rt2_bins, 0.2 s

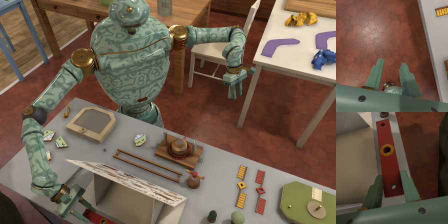R 666 -418 71, 54 46 -71, 65 -76 0, 32. L 474 372 202, 34 8 -94, 21 -98 0, 30. Base. Camera 1106 -293 1008, -61 29 -73, 44 90 -1

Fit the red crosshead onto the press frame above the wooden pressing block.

0 128 128 128 128 128 128 254 128 128 128 128 128 128 185 128 128 128
